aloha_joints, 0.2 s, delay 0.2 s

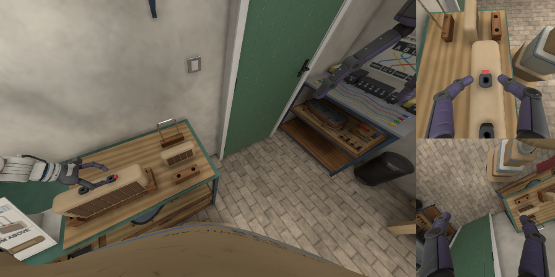R joints 163 22 -130 99 -84 63 55, 312 -262 1446, 0 0 -100, 0 100 0, 126, tips 0 -74 146, 0 74 147. L joints -3 80 -23 90 -46 20 121, 312 453 1022, 29 -49 -82, -87 -50 -1, 45, tips 0 31 146, 0 -31 146. Torso joints 725. Base. Head 2 52. Camera 89 5 1588, 61 2 -79, 3 -100 0
[-0.059, 1.392, -0.403, 1.572, -0.797, 0.348, 2.108, 0.36, 0.000, 0.031, 0.146, 0.000, -0.031, 0.146, 2.847, 0.393, -2.270, 1.732, -1.461, 1.092, 0.962, 1.00, 0.000, -0.074, 0.146, 0.000, 0.074, 0.147, 0.725, 0.000, 0.000, 0.000, 0.034, 0.908]

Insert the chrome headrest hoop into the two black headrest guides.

[-0.096, 1.442, -0.376, 1.612, -0.771, 0.370, 2.153, 0.36, 0.000, 0.031, 0.145, 0.000, -0.031, 0.146, 2.847, 0.392, -2.270, 1.732, -1.461, 1.092, 0.963, 1.00, 0.000, -0.074, 0.146, 0.000, 0.074, 0.147, 0.725, 0.000, 0.000, 0.000, 0.031, 0.906]
